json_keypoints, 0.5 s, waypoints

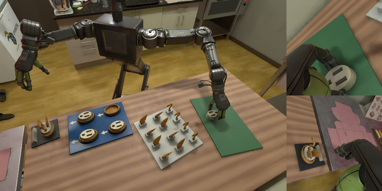R 548 -182 251, 0 0 -100, 100 0 0, 96, tips 15 -12 123, 21 106 124, 4 106 125, -13 107 122, -28 104 102. L 303 682 39, 1 1 -100, -82 -57 -1, 44, tips 15 -16 125, 24 -75 125, 6 -75 125, -10 -40 62, -21 -39 56. Base. Camera 912 444 728, -65 -19 -73, -30 95 2
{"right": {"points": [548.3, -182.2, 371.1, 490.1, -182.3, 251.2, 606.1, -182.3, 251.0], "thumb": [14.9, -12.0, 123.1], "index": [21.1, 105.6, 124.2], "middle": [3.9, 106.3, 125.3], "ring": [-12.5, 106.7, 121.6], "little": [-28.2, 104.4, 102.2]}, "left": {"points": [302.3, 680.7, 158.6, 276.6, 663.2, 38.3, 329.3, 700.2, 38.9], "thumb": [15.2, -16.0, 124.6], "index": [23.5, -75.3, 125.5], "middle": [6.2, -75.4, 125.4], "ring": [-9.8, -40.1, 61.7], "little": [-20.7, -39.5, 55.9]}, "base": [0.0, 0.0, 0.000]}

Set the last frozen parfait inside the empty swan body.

{"right": {"points": [548.4, -182.3, 371.0, 490.2, -182.4, 251.2, 606.2, -182.5, 250.9]}, "left": {"points": [306.2, 666.7, 191.3, 285.7, 656.5, 71.0, 329.6, 679.3, 71.7], "thumb": [15.9, -25.2, 123.7], "index": [23.0, -70.1, 124.8], "middle": [6.1, -70.2, 124.4], "ring": [-9.8, -41.1, 57.5], "little": [-20.9, -39.9, 52.8]}}
